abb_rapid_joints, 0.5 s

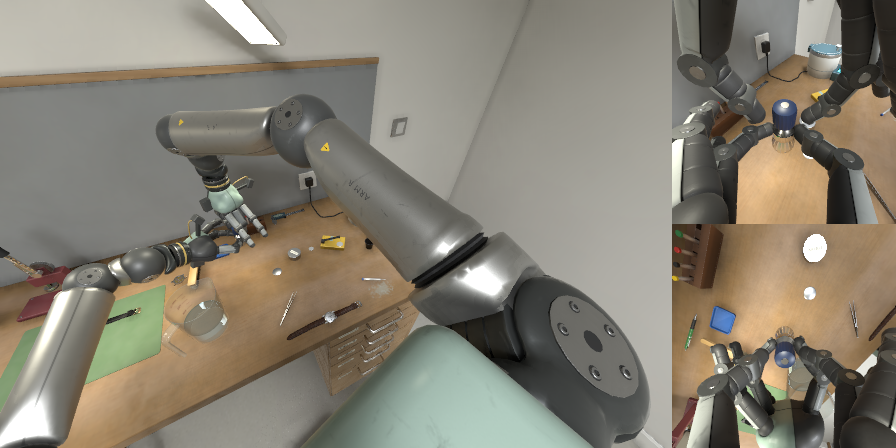R joints 110 3 -131 49 -72 41 -63, 692 -130 217, 1 0 -100, -95 -31 -1, 35, tips 0 -27 145, 23 102 129, 0 25 147, -23 101 131. L joints 49 8 -33 67 -59 -9 120, 688 -124 186, 28 -87 -40, -96 -29 -5, 20, tips 0 19 144, 23 -78 145, 0 -18 146, -23 -78 145. Torso joints 835. Base. Head -39 41. Camera 121 -53 670, 58 -47 -66, -63 -78 0
T_ROB_R: MoveAbsJ [110.4,2.8,-130.7,48.7,-72.4,40.7,-63.0], vmax, fine, tool0;
T_ROB_R: g_MoveTo 34.6;
T_ROB_R: Set_thumb [0.0,-26.8,144.9];
T_ROB_R: Set_index [23.0,102.2,129.3];
T_ROB_R: Set_middle [0.0,25.5,146.5];
T_ROB_R: Set_ring [-23.0,100.7,130.9];
T_ROB_L: MoveAbsJ [49.3,8.0,-32.9,67.4,-58.9,-9.3,120.1], vmax, fine, tool0;
T_ROB_L: g_MoveTo 19.7;
T_ROB_L: Set_thumb [0.0,19.2,144.4];
T_ROB_L: Set_index [23.0,-78.1,144.7];
T_ROB_L: Set_middle [0.0,-18.2,146.1];
T_ROB_L: Set_ring [-23.0,-78.1,144.7];
Set_torso [835.5];
Set_base [0.0,0.0,0.0];
Set_head [-39.0,41.3];

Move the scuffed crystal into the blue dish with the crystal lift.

T_ROB_R: MoveAbsJ [110.5,3.0,-130.4,49.1,-72.4,40.5,-62.9], vmax, fine, tool0;
T_ROB_R: g_MoveTo 34.9;
T_ROB_R: Set_thumb [0.0,-27.8,144.8];
T_ROB_R: Set_ring [-23.0,102.8,128.8];
T_ROB_L: MoveAbsJ [49.2,8.1,-32.8,67.7,-58.9,-9.5,120.2], vmax, fine, tool0;
T_ROB_L: g_MoveTo 4.7;
T_ROB_L: Set_thumb [0.0,-4.1,134.1];
T_ROB_L: Set_index [23.0,-78.0,144.7];
T_ROB_L: Set_middle [0.0,18.5,125.3];
T_ROB_L: Set_ring [-23.0,-78.0,144.7];
Set_base [101.1,112.7,-6.5];
